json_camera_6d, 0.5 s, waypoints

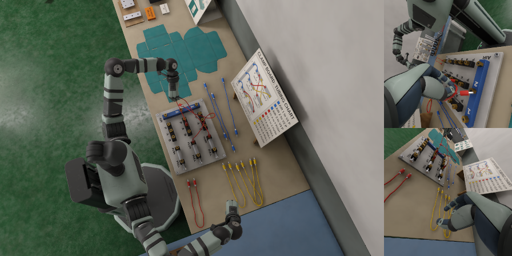R 172 378 1368, 4 33 94, 11 -94 33, 13, tips 13 22 105, 13 58 106, 5 36 63, -8 34 55. L -89 -159 1607, 24 42 87, 11 -91 41, 0, tips 12 -35 102, 14 -45 104, 6 -37 54, -9 -36 48. Base. Camera 2408, -4 -34 -94
{"right": {"position": [0.172, 0.378, 1.368], "rotation": [-0.993, -0.089, 0.072, 0.108, -0.938, 0.329], "gripper": 0.013, "thumb": [0.013, 0.022, 0.105], "index": [0.013, 0.058, 0.106], "middle": [0.005, 0.036, 0.063], "ring": [-0.008, 0.034, 0.055]}, "left": {"position": [-0.089, -0.159, 1.607], "rotation": [-0.965, 0.006, 0.261, 0.106, -0.906, 0.409], "gripper": 0.000, "thumb": [0.012, -0.035, 0.102], "index": [0.014, -0.045, 0.104], "middle": [0.006, -0.037, 0.054], "ring": [-0.009, -0.036, 0.048]}, "base": [0.000, 0.000, 0.000]}

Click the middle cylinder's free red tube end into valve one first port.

{"right": {"position": [0.174, 0.380, 1.368], "rotation": [-0.993, -0.089, 0.072, 0.108, -0.939, 0.328], "gripper": 0.013, "thumb": [0.013, 0.022, 0.105], "index": [0.013, 0.057, 0.106], "middle": [0.005, 0.036, 0.063], "ring": [-0.008, 0.034, 0.056]}, "left": {"position": [-0.164, -0.170, 1.705], "rotation": [-0.964, -0.162, -0.209, 0.080, -0.932, 0.352], "gripper": 0.000, "thumb": [0.013, -0.035, 0.105], "index": [0.014, -0.050, 0.106], "middle": [0.005, -0.037, 0.062], "ring": [-0.009, -0.034, 0.055]}, "base": [0.000, -0.001, -0.003]}
